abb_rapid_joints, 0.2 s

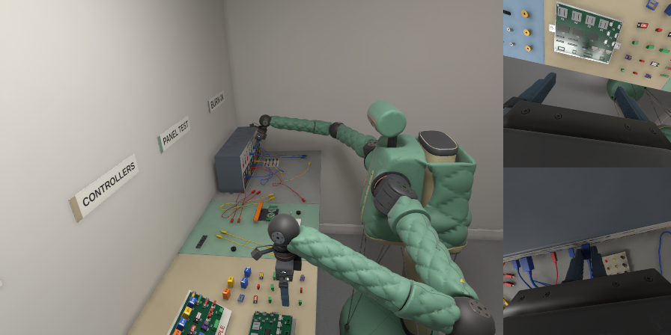R joints 77 73 -65 84 81 -77 9, 839 -711 183, 42 0 -91, 0 -100 0, 15. L joints 117 103 -93 116 -85 113 -165, 456 698 256, 0 0 -100, 0 -100 0, 110. Torso joints 573. Base. Camera 342 1438 987, 23 -89 -40, -97 -20 -10
T_ROB_R: MoveAbsJ [76.9,73.1,-64.9,83.5,80.6,-77.4,9.1], vmax, fine, tool0;
T_ROB_R: g_MoveTo 14.7;
T_ROB_L: MoveAbsJ [117.0,102.5,-93.0,116.0,-84.8,113.3,-165.2], vmax, fine, tool0;
T_ROB_L: g_MoveTo 110.0;
Set_torso [573.0];
Set_base [0.0,0.0,0.0];

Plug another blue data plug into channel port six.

T_ROB_R: MoveAbsJ [76.9,73.2,-64.9,83.6,80.6,-77.4,9.1], vmax, fine, tool0;
T_ROB_R: g_MoveTo 29.7;
Set_base [-0.2,0.0,0.0];
